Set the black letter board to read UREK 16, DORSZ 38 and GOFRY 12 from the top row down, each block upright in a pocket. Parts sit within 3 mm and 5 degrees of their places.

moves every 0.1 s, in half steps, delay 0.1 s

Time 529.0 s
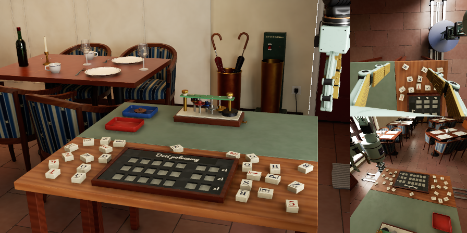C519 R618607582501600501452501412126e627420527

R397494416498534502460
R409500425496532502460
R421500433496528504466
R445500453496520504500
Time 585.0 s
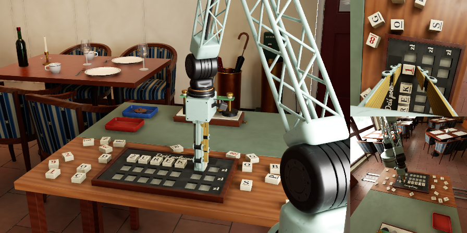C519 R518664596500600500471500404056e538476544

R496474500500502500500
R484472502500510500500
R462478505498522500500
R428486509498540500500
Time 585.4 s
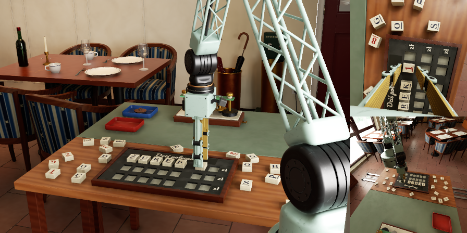C519 R516659597500600500466500406056e538474540

R400492513500554500500
R384496514500562500500
R380498514500566502500
R378502514500568502500
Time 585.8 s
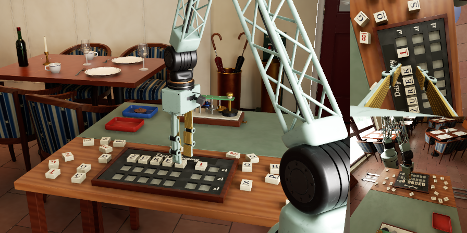C519 R495657599501600500433500426056e525478540

R378502514502568502500
R376500516502568504500
R376500516502570504500
R374500516500570504500
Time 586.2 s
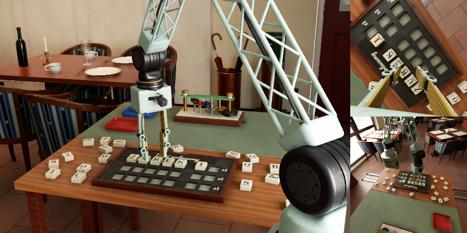C519 R473658602502600500408501461056e514482540

R372502514502570504500
R372502516502570506500
R374502516502570506500
R374502516502570504500
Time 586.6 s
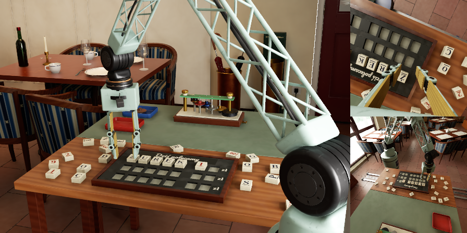C519 R444657606501600500401501517056e497493541

R370502516502572504500
R368502516502572504500
R368504518502574504500
R366506516502574504500
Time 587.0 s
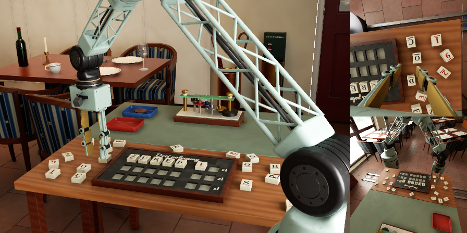C519 R418658609502600499423502564056e482506542

R368508518504572506500
R376514516504568506500
R392516514504560504500
R422520513502544504500
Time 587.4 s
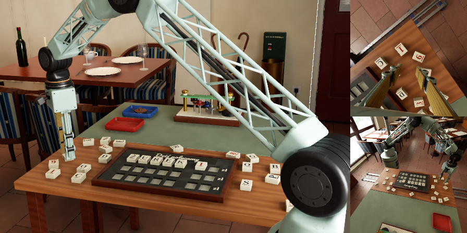C519 R392659612502600500463501593056e468523543

R452518507502526506500
R480510506
hold
R502500502502500504500
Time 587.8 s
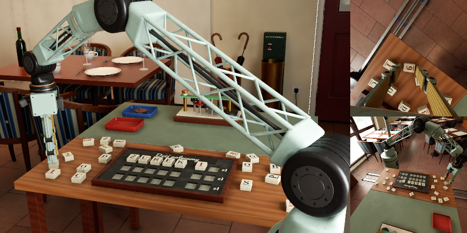C519 R382662613501600500479500598056e464528544

hold
R500500500
hold
hold
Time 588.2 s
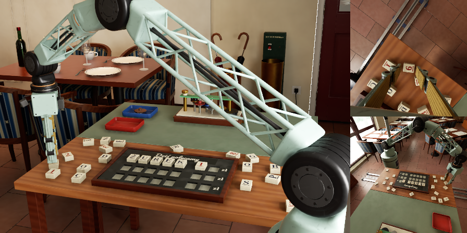C519 R383662613499600501480499598056e465527544

R500500502
R498500502
hold
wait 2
R502510500
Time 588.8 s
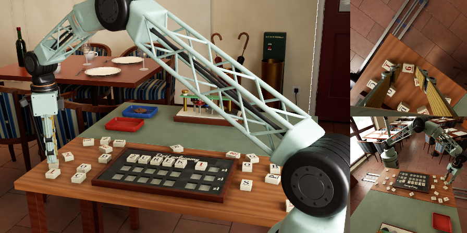C519 R382662614499600501480499598056e465527544

R502522498
R502530500
R500526500
hold
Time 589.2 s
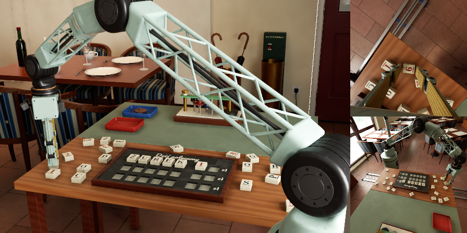C519 R383666613500600501480499598056e464530545

R500504500
R500500500
hold
R500500500500498500478
